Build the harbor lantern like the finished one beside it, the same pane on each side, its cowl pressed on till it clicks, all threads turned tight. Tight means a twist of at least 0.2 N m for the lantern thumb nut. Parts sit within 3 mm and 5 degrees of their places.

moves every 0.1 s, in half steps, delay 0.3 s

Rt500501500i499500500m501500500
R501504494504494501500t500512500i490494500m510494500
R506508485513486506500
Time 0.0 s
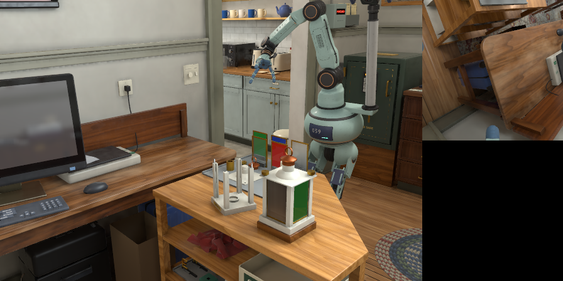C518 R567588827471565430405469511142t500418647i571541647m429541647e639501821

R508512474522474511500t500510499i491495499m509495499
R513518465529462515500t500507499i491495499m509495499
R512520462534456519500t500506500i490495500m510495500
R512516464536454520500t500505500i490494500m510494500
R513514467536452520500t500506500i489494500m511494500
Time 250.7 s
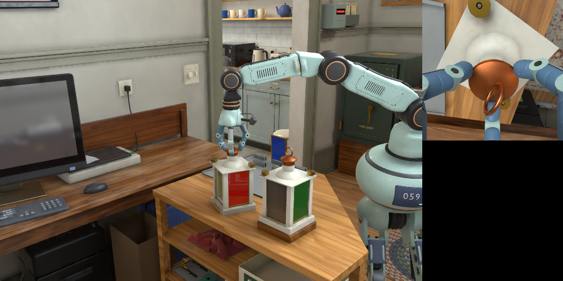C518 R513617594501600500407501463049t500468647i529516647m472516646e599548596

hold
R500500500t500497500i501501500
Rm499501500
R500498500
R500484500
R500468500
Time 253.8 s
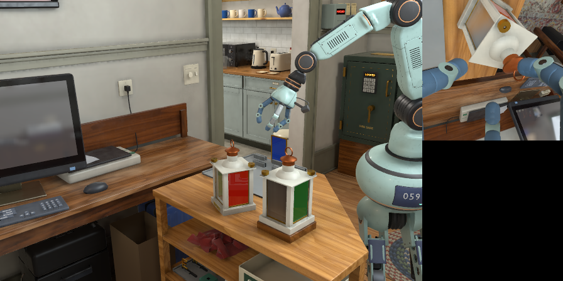C518 R546597596450586496420452464059t500463647i533519647m468519647e654502594

hold
hold
hold
hold
hold
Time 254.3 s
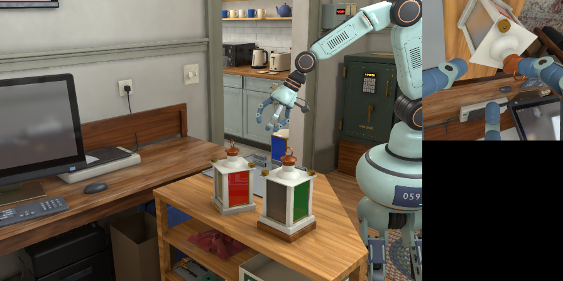C518 R546597596450586496420452464059t500463647i533519647m468519647e654502594

done
